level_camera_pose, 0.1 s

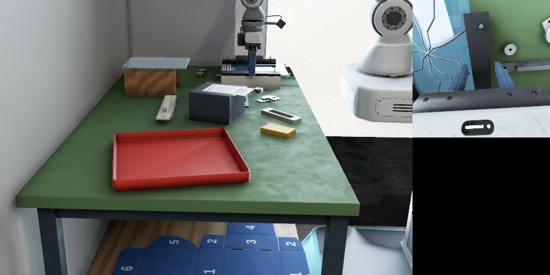R 143 345 1559, 1 100 0, -4 0 -100, 51. Base. Camera 402, 0 34 94, 100 0 0
R536586640501600500496500400051 B500500500

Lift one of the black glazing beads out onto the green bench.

R536588640501600500496500400032
